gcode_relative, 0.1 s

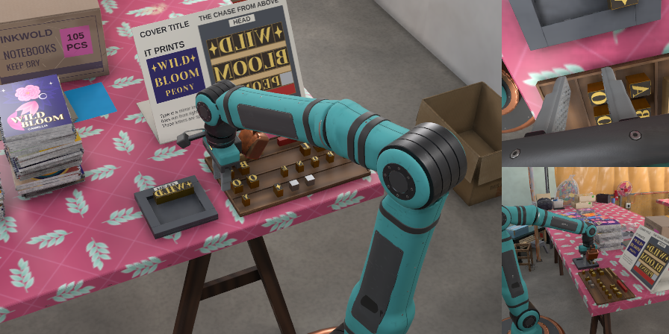R 490 148 64, 1 1 -100, 100 2 1, 35. Camera -857 647 1378, 69 -29 -66, -40 -92 -1

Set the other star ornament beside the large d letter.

G91 G1 X-6.8 Y-18.8 Z-0.6
